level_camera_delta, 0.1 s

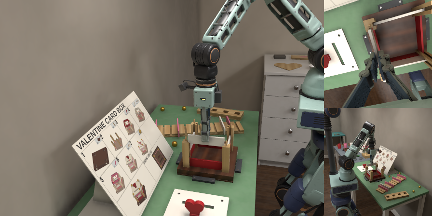R 120 485 855, 0 100 -1, 31 1 95, 5. Base. Camera 1464, -2 40 92, 100 6 0

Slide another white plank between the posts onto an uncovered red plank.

R500510500500500500495 B500500500
